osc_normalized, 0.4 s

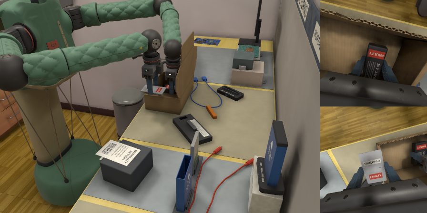R 801 -169 134, 0 1 -100, -9 100 1, 57. L 812 32 28, 0 0 -100, -9 100 0, 46. Base. Camera 1277 -1111 711, -36 76 -54, 91 41 -4

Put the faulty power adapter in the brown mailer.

[0.000, 0.000, 0.000, 0.000, 0.000, 0.000, 0.10, -0.002, -0.001, -0.036, 0.000, 0.000, 0.000, -0.11, 0.000, 0.000, 0.000]
